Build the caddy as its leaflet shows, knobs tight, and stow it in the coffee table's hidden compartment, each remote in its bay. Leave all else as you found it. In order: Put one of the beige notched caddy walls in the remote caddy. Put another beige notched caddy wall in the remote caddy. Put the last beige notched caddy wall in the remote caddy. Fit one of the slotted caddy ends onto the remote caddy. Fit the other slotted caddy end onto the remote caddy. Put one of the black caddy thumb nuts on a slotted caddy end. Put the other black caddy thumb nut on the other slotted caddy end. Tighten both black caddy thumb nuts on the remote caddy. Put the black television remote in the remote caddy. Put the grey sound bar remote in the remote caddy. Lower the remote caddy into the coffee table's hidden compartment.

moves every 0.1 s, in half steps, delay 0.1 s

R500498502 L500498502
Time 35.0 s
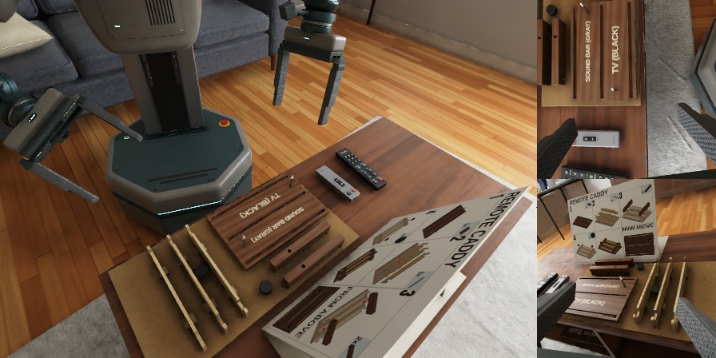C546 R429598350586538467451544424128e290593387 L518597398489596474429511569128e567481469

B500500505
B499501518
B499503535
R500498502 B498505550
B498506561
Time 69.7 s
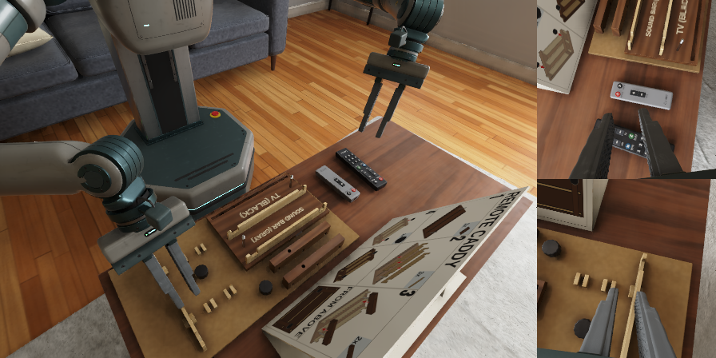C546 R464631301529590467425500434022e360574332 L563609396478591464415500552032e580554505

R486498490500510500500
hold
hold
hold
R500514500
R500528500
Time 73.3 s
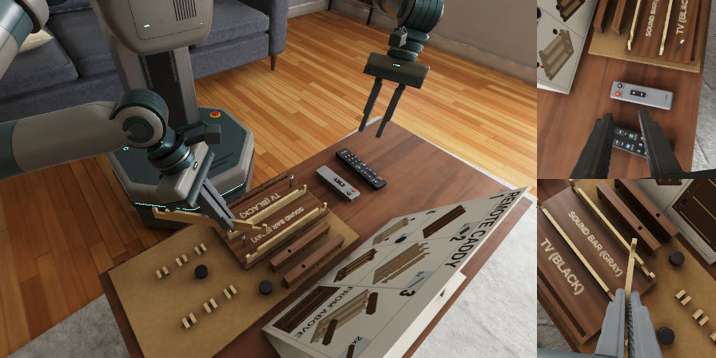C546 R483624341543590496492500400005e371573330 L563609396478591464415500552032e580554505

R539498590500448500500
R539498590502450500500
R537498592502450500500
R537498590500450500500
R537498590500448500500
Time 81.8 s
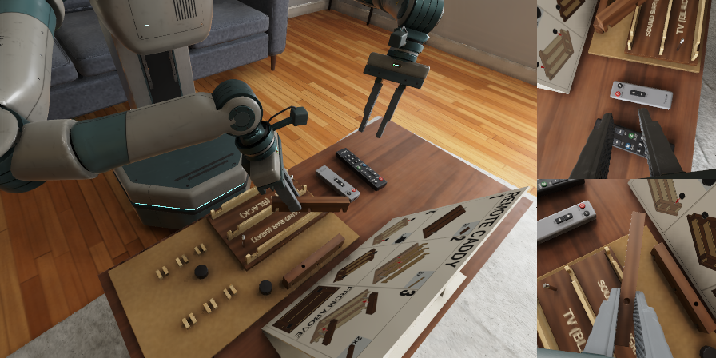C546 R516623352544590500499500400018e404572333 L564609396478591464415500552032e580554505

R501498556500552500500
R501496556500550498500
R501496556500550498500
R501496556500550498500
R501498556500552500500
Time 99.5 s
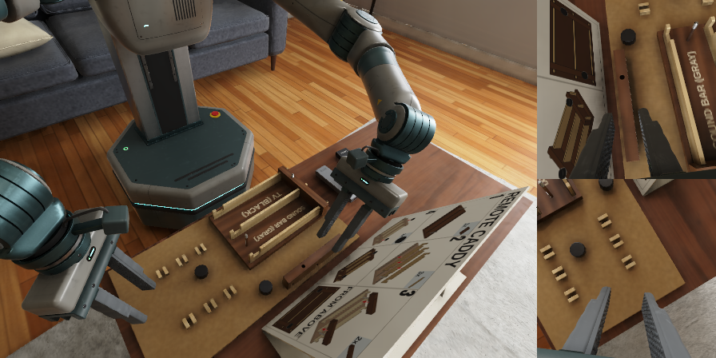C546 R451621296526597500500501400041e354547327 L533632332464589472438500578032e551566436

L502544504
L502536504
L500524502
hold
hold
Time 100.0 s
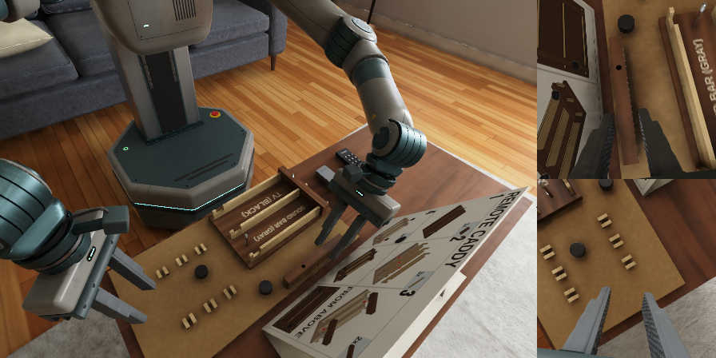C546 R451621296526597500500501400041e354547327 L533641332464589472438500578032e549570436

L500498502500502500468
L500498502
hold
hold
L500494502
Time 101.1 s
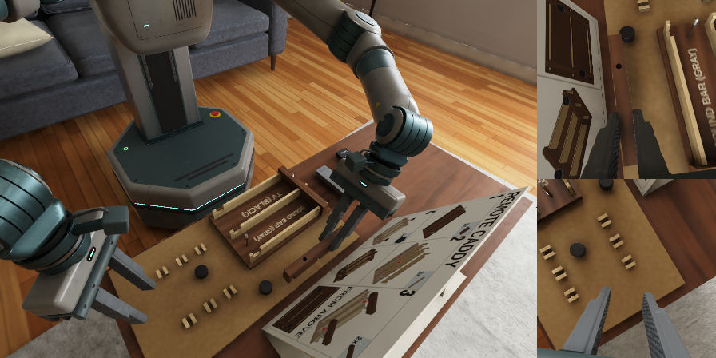C546 R451621296526597500500501400041e354547327 L533631332465589472438500578017e552565436

L448468515500456500500
L440486517500452502500
L438492519498450502500
L436496519500450502500
L436496519498448502500
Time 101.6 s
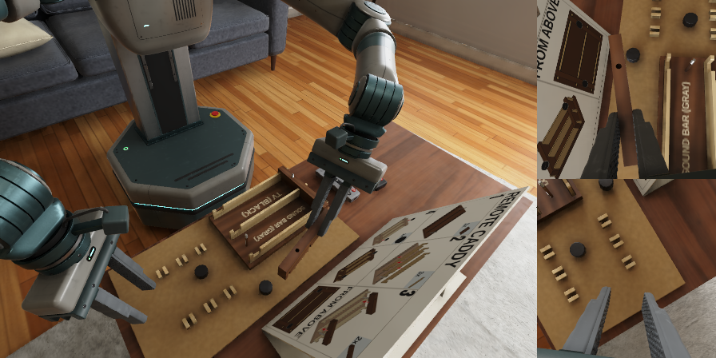C546 R451621296526597500500501400041e354547327 L522623335475589463417501556017e558563443

L436498519500450502500
L438498519500450502500
L438496519500450502500
L438496519500448502500
L438496519498448500500
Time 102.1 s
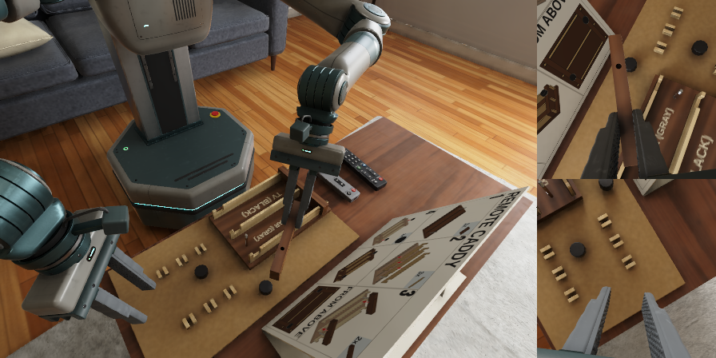C546 R451621296526597500500501400041e354547327 L512623338487589457404500529017e558564443

L440496519498448500500
L440498519500448500500
L440498521500448500500
L440498521500448500500
L440496523498448500500
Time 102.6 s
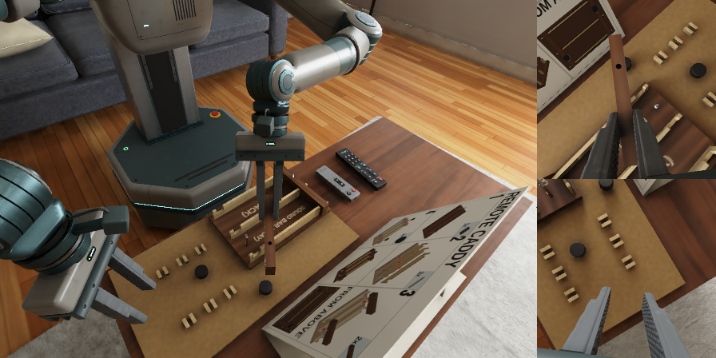C546 R451621296526597500500501400041e354547327 L499623342504589455400500490017e550568436

L440496523498448500500
L438496523500448500500
L438498523500448500500
L440498523500450500500e431502443
L442498523500452500500e437488445
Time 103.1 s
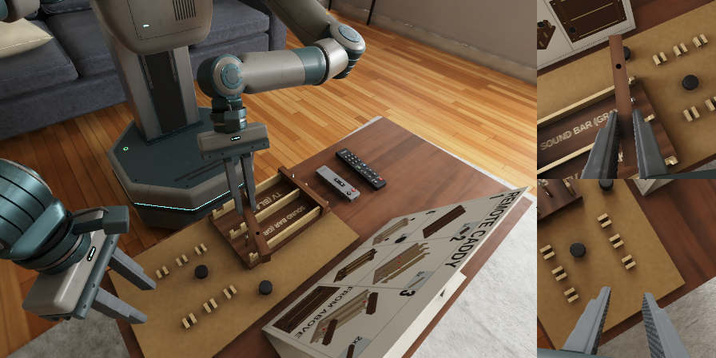C546 R451621296526597500500501400041e354547327 L487623346519589459410500457017e538573426

L454506518500462500500e449480453
L466512514500472500500e462486466
L480514510500482500500e476492480
hold
hold
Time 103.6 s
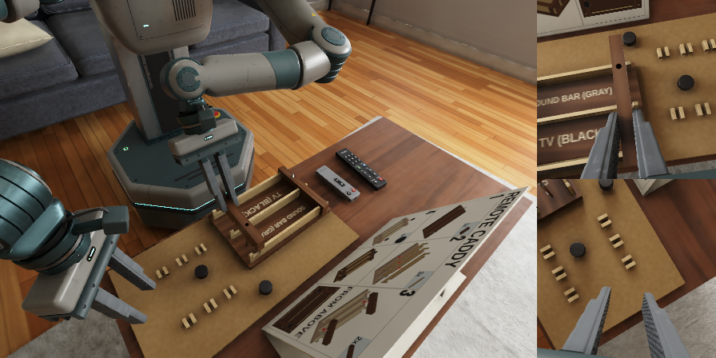C546 R451621296526597500500501400041e354547327 L480625349528589465421500438017e531570420

hold
hold
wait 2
L500502502498500498500e500496498
L500506502e502490496
L500512502e502486496
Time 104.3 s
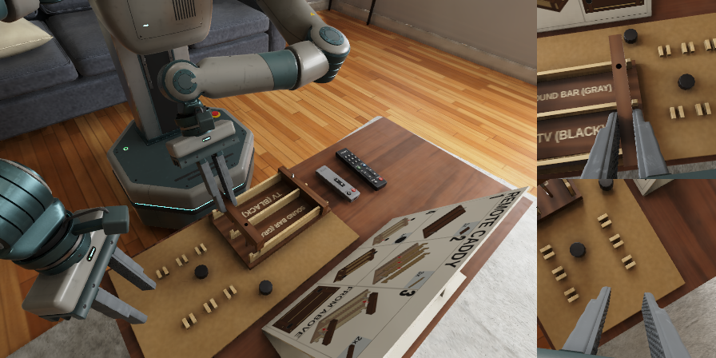C546 R451621296526597500500501400041e354547327 L479626349529589465422500437017e530570419

L500516502e502486496
L502522502e500494498
L500526502
L502532502
R502500502 L502532500
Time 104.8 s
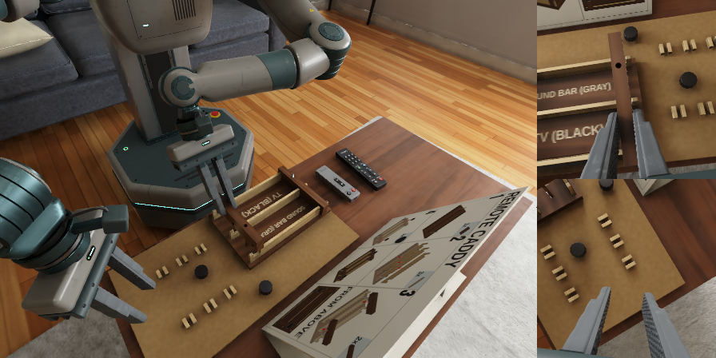C546 R451621297526597500500500400041e354547327 L479629349530588464422500437018e531567419

L504530500
L504528500
L504528498
L504530498
L504540498
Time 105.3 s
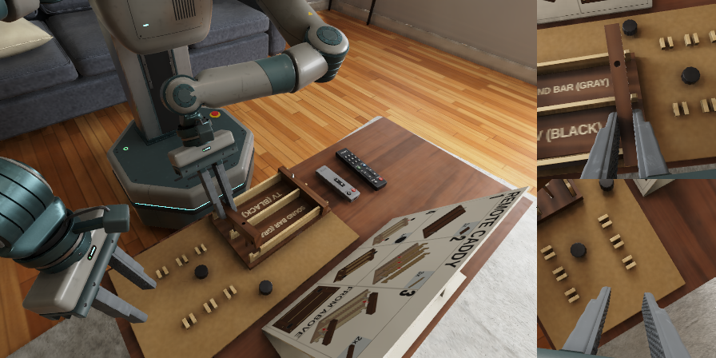C546 R451621297526597500500500400041e355547327 L479632350530588464422500437017e530570419

L504544500
L504532502
hold
hold
hold
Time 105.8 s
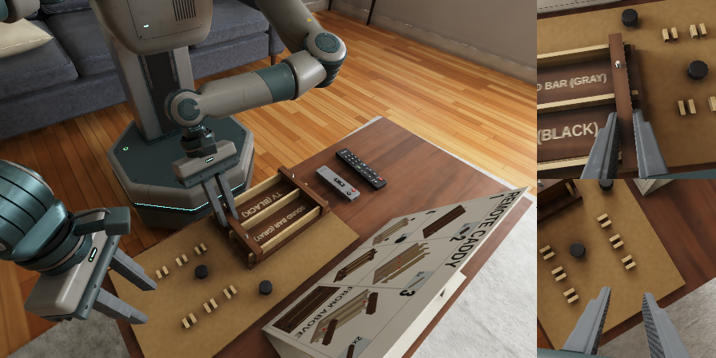C546 R451621297526597500500501400041e355547327 L479639349529589465422500437017e530573420

hold
hold
L500500500
L500502500
hold
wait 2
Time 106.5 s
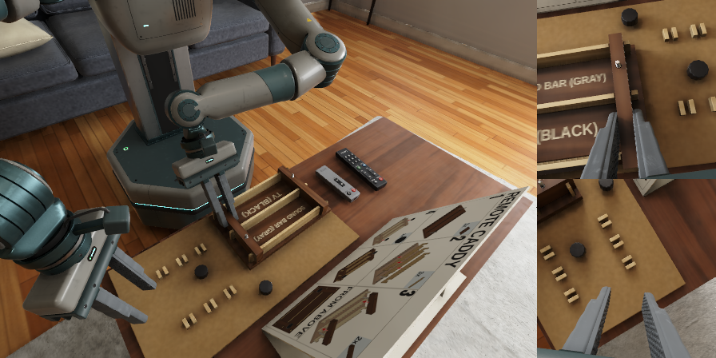C546 R451621297526597500500501400041e355547327 L479639349529589465422500437017e530573420

L500498502500500500512
L500488502500500500515
L502456502
R504498502 L506420506500498500500
R520504508498496504500 L528408524500488504500
R544512518498492508500 L553420547502476510500e552462523
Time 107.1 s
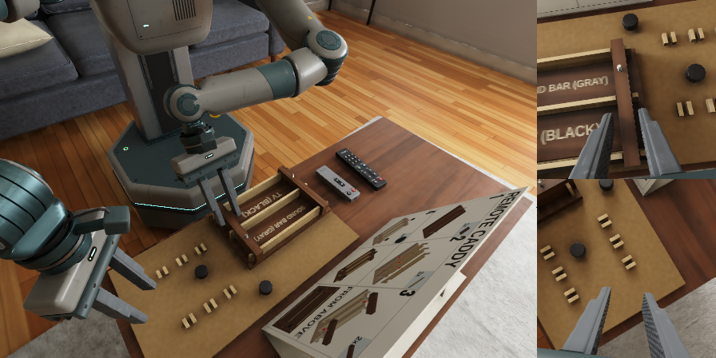C546 R451622297526597500500501400041e355547327 L480632349529589465423500437032e531569420

R576522527498486512500 L579446567502464514500e574456541
R600530535496482516500 L593468579504456516503e583466555
R618536541496480518500 L599482585504454518500e585482569
R626540545496478518500 L601490589506452518500e581500579
R631540547496478520500 L601492589504452518500e581492583
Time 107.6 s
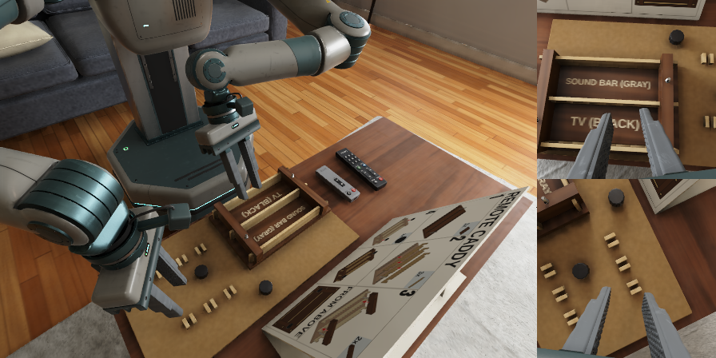C546 R465626301518598501509500400041e372549324 L493624360528592472438495422035e544564427

R630540545494476520500 L601492589504452518500e583476587
R628538545494478520500 L601492589504452518500e579476591
R620536541494478518500 L601492587506452518500e575482597
R602528535496482514500 L599492587506452518500
R578522529496486510500 L599492587506452518503
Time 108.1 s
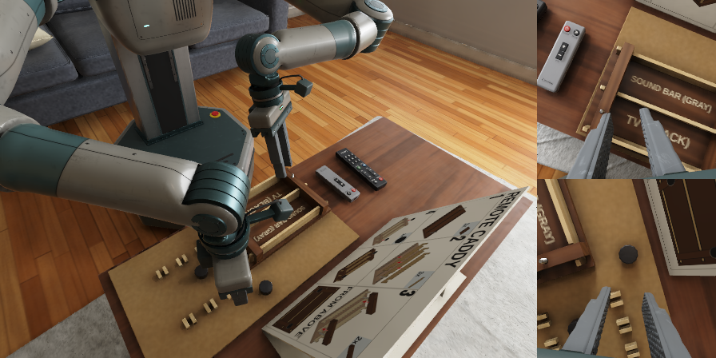C546 R490634309504600501524500403041e405552328 L513622377524596483467492406035e560561445

R548512517498492506500 L599492589504452518500
R524506510 L599490587504452518500
L597490587504452518500
L597490585504452518500
R500498502 L597492585504452516500
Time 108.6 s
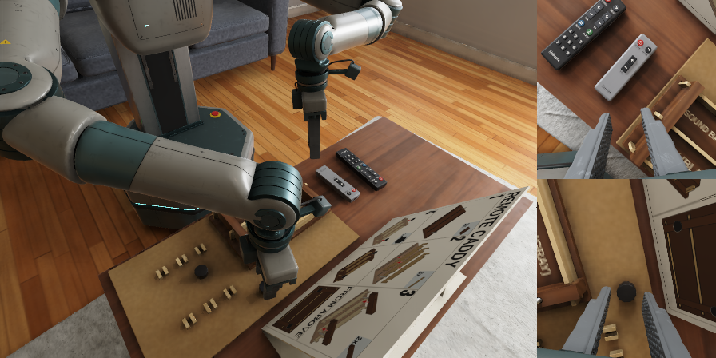C546 R500638312499600500530501404041e420554332 L534621395514599493503493400038e573560472

L597492585504452516500
L593492583504454516500e525484608
L587492577504458516500
L573492563504464514500
L557492549502472510500
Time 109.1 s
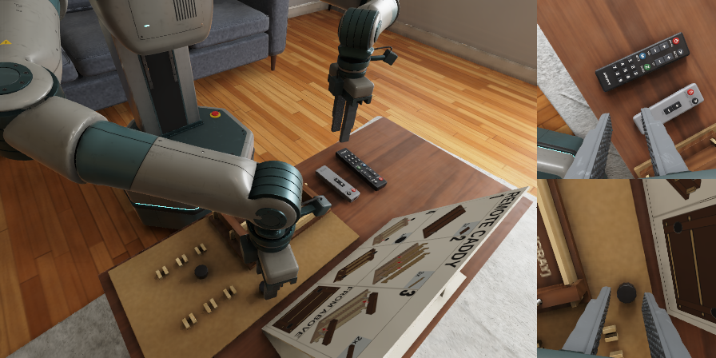C546 R500638312499600500530500404041e420554332 L553620411504600499534498406038e579558493

L534494530502482506500
L518496516
hold
hold
hold
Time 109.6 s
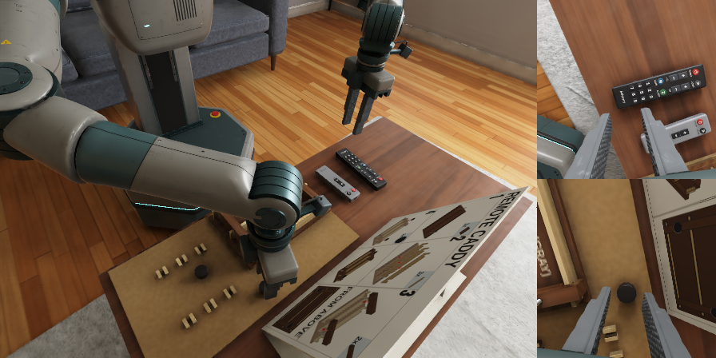C546 R500638312499600500530500404041e420554332 L559619416500600500543500410038e579557497

hold
hold
hold
R496498500 L496498500
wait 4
R500514500
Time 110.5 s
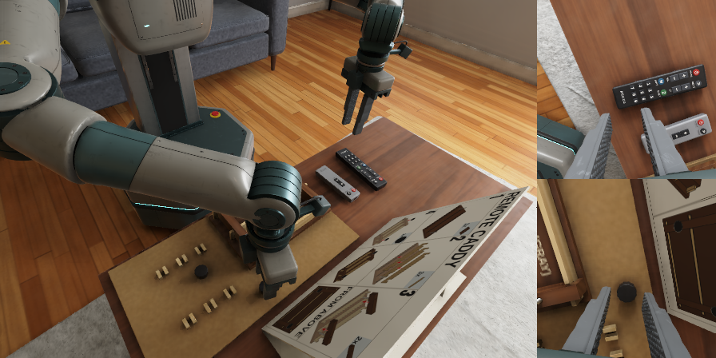C546 R500638312499600500530500404041e419554332 L559619416500600501543500410038e579557497

R500528500500500498500
R500538500
R500538500
R498526500 L498496500
hold
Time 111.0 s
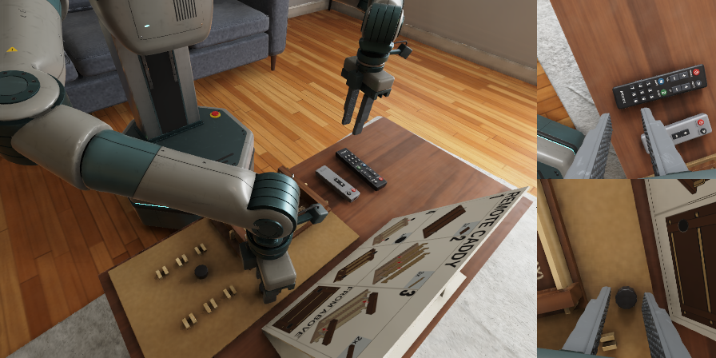C546 R500643312500600500530501404041e420557333 L559619416500600501543500410038e579557497

hold
R500500502498500498460
hold
hold
R498498500500500500500
